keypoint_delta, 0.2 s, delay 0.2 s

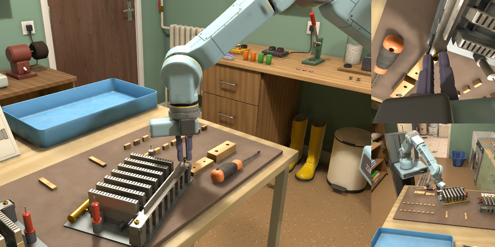R 4 395 735, 5 99 -13, -99 3 -16, 8. Base. Camera 476, 0 40 92, 100 -1 0

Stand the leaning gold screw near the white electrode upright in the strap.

R499501508494499484509498486 B500500500
